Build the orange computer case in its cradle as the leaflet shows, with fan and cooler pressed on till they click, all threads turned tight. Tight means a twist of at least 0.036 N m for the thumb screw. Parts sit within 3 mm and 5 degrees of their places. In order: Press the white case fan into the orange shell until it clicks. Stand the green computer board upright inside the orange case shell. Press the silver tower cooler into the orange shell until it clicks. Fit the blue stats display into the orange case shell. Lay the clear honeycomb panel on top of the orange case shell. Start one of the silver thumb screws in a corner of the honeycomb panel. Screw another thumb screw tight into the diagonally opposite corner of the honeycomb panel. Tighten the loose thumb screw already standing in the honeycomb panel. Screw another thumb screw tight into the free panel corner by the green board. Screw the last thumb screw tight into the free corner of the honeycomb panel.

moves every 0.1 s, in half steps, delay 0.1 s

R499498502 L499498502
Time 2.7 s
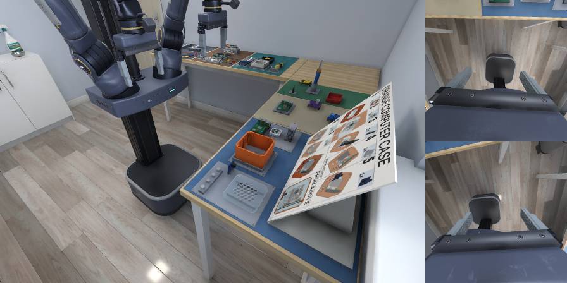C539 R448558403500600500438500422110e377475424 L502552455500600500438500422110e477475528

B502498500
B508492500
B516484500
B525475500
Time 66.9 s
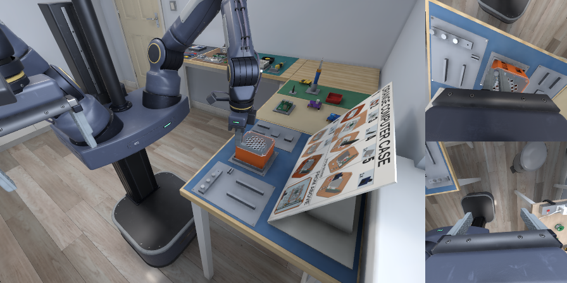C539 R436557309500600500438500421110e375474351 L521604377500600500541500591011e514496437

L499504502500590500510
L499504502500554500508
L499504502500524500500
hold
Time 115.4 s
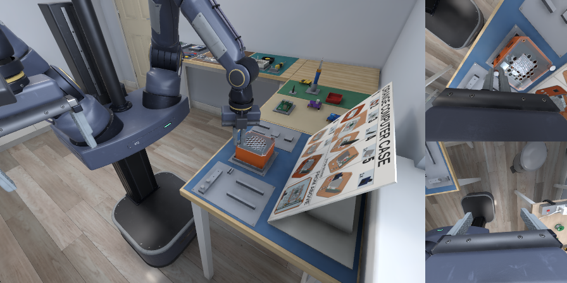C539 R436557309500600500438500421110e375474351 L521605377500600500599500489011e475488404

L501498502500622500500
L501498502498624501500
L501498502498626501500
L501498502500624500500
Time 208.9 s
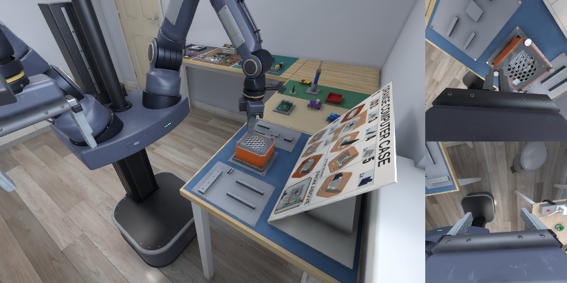C539 R436557309500600500438500421110e375474351 L533605395499600500492500400010e495485426

L501500502499622498500
L501500502500624500500
L501500502500624500500
L501498502500622500500
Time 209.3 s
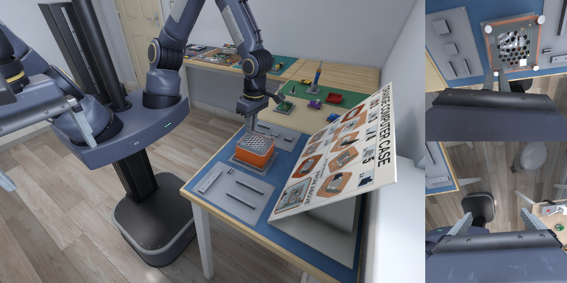C539 R436557309500600500438500421110e375474351 L533605395500600500418500442010e501486434

L501500502500622500500
L501500502500622500500
L501500502498624501500
L501500502498626501500
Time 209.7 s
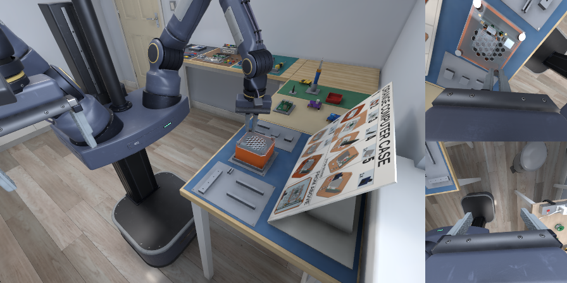C539 R436557309500600500438500421110e375474351 L533605395500600500403500525010e506488440

L501500502500626500500
L500500500499626498500
L498500501500622500500
L499500502500622500500
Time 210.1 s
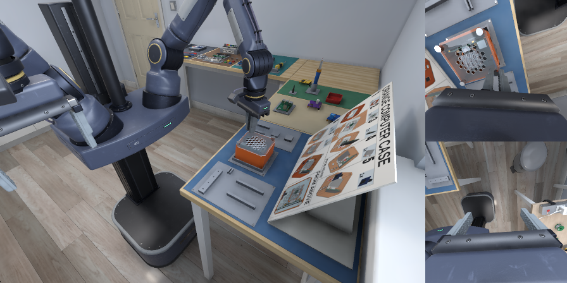C539 R436557309500600500438500421110e375474351 L533605395500600500458500591010e511491446

L499500502500624500500
L499500502500620500500
L499500502500608500500
L499500502500588500510
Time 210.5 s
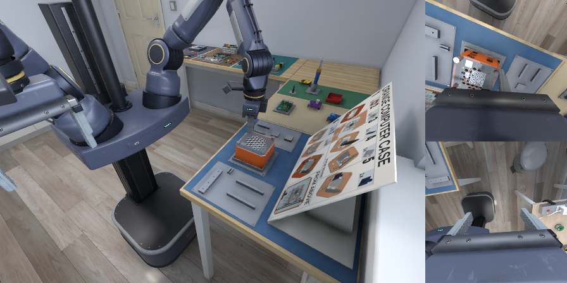C539 R436557309500600500438500421110e375474351 L533605395500600500542500591010e515494451

L499500502500546500506
L501498502500506500500
L499498502500450500500
L498498501500404500500
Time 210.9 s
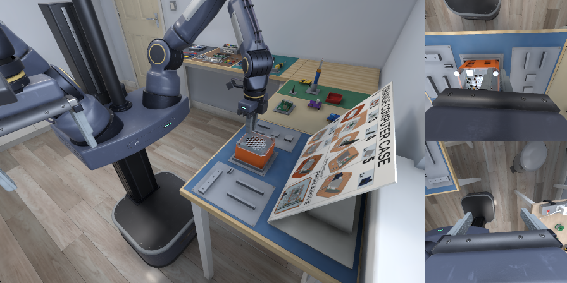C539 R436557309500600500438500421110e375474351 L533605395500600500563500578016e516496453

L496500501500380500500
L498500501500380500500
L498498501500376500500
L498498501500376500500
